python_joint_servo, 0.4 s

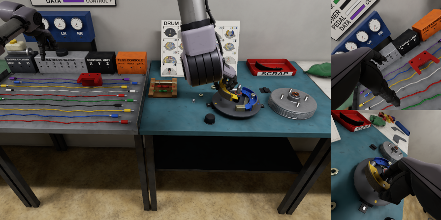R joints -26 13 101 -26 -78 101, 240 -448 105, 1 0 -100, 2 -100 0, 28, tips 14 25 124, 22 68 125, 5 68 125, -12 42 56, -28 40 51. L joints -28 20 129 9 -63 14, 335 328 220, 0 0 -100, -100 0 0, 96, tips 15 12 123, 26 -105 124, 5 -106 125, -16 -106 122, -40 -102 103. Torso joints 706. Base. Camera -586 -227 635, 78 3 -63, 3 -100 -1
right.servo_j([-0.457, 0.230, 1.761, -0.449, -1.366, 1.760])
right.gripper.move(0.028)
right.move_thumb(0.014, 0.025, 0.124)
right.move_index(0.022, 0.068, 0.125)
right.move_middle(0.005, 0.068, 0.125)
right.move_ring(-0.012, 0.042, 0.056)
right.move_little(-0.028, 0.040, 0.051)
left.servo_j([-0.491, 0.345, 2.246, 0.161, -1.092, 0.241])
left.gripper.move(0.096)
left.move_thumb(0.015, 0.012, 0.123)
left.move_index(0.026, -0.105, 0.124)
left.move_middle(0.005, -0.106, 0.125)
left.move_ring(-0.016, -0.106, 0.122)
left.move_little(-0.040, -0.102, 0.103)
torso.move(0.706)
base.move(0.000, 0.000, 0.000)

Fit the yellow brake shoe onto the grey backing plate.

right.servo_j([-0.457, 0.230, 1.732, -0.454, -1.331, 1.761])
right.gripper.move(0.013)
right.move_thumb(0.017, 0.046, 0.118)
right.move_index(0.021, 0.057, 0.122)
right.move_middle(0.005, 0.057, 0.121)
right.move_ring(-0.012, 0.043, 0.056)
right.move_little(-0.027, 0.040, 0.051)
